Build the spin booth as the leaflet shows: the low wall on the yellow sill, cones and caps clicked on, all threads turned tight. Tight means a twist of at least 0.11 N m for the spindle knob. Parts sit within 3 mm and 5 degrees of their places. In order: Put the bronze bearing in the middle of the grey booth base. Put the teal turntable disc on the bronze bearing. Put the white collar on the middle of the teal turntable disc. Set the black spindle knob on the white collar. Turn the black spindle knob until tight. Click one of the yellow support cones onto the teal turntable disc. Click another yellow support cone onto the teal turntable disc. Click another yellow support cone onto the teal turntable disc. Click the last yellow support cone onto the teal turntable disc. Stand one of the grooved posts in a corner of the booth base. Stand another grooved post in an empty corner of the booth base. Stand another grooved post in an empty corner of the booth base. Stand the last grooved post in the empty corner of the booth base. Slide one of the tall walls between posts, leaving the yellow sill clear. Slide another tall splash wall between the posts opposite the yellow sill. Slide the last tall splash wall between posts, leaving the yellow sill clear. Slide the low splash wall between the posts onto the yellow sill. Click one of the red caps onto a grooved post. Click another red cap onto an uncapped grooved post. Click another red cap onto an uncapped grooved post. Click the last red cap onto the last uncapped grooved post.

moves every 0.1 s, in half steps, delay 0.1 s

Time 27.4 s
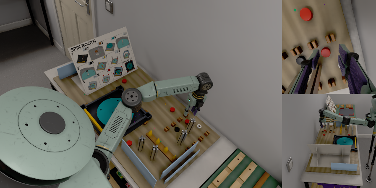C548 R593735434500600500594500534043e507688409

R564522456500506500500
R541528473500504500500
R520526487
R506514495
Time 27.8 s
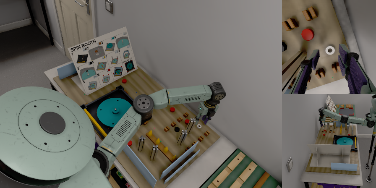C548 R606740425499600500596501529043e519691404

hold
R500500500
hold
R500504500
R499516498
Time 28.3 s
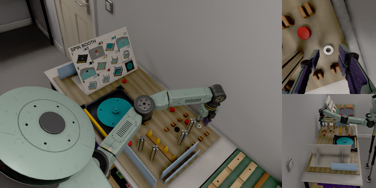C548 R607742425500600500596500529043e519691404

R499526498
R499530498
R498524501
R498514501
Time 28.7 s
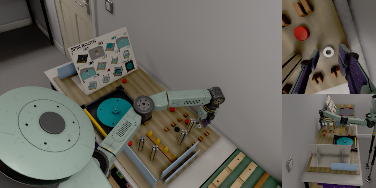C548 R606746424500600500596500529043e519693405

hold
hold
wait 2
R500500500500502500471
hold
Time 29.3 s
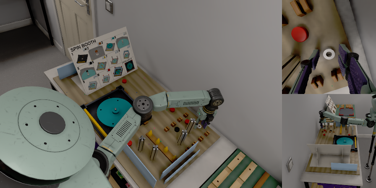C548 R606748424500600500596500529043e518694405

hold
hold
hold
hold
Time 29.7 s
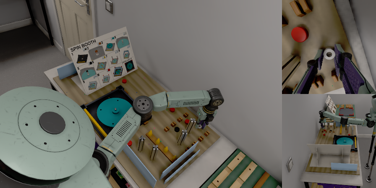C548 R606748424500600500596500528024e518694405

hold
hold
hold
hold
R500486500
